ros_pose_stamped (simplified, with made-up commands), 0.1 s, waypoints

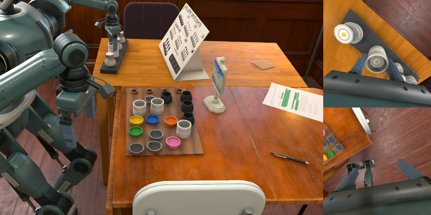R 399 -330 319, 1 0 -100, 0 -100 0, 110. L 160 612 88, -1 0 -100, -61 79 1, 54. Base. Camera 693 -911 838, -13 80 -58, 98 20 5
right_pose: {position: {x: 0.3991, y: -0.3302, z: 0.3195}, orientation: {x: 1.000, y: 0.000, z: 0.005, w: 0.000}}
right_gripper: {position: 0.1100}
left_pose: {position: {x: 0.1600, y: 0.6125, z: 0.0878}, orientation: {x: 0.322, y: -0.947, z: -0.003, w: 0.002}}
left_gripper: {position: 0.0541}
base: {forward: 0.0000, left: 0.0000, turn_left: 0.000}

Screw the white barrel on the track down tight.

right_pose: {position: {x: 0.3993, y: -0.3296, z: 0.3193}, orientation: {x: 1.000, y: 0.000, z: 0.000, w: 0.000}}
left_pose: {position: {x: 0.1631, y: 0.6110, z: 0.0892}, orientation: {x: 0.324, y: -0.946, z: -0.002, w: 0.000}}
left_gripper: {position: 0.0442}
base: {forward: -0.0004, left: 0.0000, turn_left: 0.000}
